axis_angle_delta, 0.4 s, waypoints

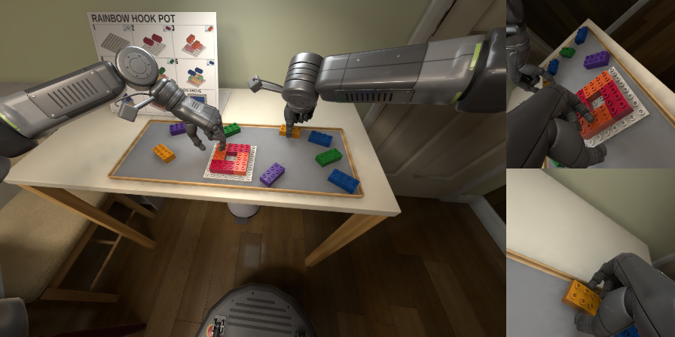R 629 -52 849, 0 0 -100, 98 -21 0, 25, tips 15 19 124, 15 75 126, 6 44 74, -10 41 66, -21 39 60. L 515 166 864, 1 -4 -100, 2 100 -4, 22, tips 15 -20 124, 15 -70 124, 6 -43 74, -10 -40 66, -21 -39 60. Base. Head 6 39. Camera 192 10 1202, 60 8 -79, 11 -99 -3

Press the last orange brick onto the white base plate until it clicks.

right position: 0.1 0.1 0.1; gripper: 2.3; thumb: 0.0 0.2 0.0; index: 0.0 -0.3 0.0; middle: 0.0 0.0 0.0; little: 0.0 0.0 -0.1
left position: -0.1 0.5 -1.7; rotation: 0.96 0.28 0.01 2.3; gripper: 2.7; thumb: 0.0 0.0 0.0; index: -0.1 -1.0 0.3; middle: 0.0 0.0 0.0; ring: 0.0 0.0 0.0; little: 0.0 0.0 0.0
base: 0.0 0.0 0.0
head: 0.0 -0.1
